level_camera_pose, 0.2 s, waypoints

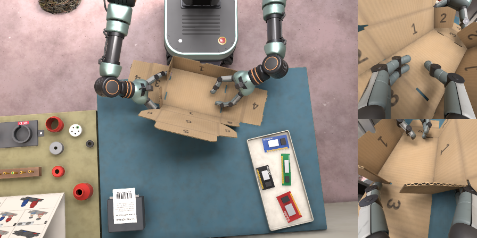R -49 1277 285, 80 60 2, 2 0 -100, 126, tips 0 -82 142, 12 82 142, -12 81 143. L 139 1272 278, -78 54 -32, -44 -11 89, 29, tips 0 23 146, 12 -21 146, -12 -24 148. Base. Camera 2161, 0 99 15, 100 0 0
R488819321580560502502500400126t500500500i500500500m500500500 L535818320422554468456489589029t500500500i500500500m500500500 B500500500

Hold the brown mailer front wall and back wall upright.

R488820323580560500499500400126t500487490i500514489m500513491 L535820320422555469456488589032t500500499m500494501
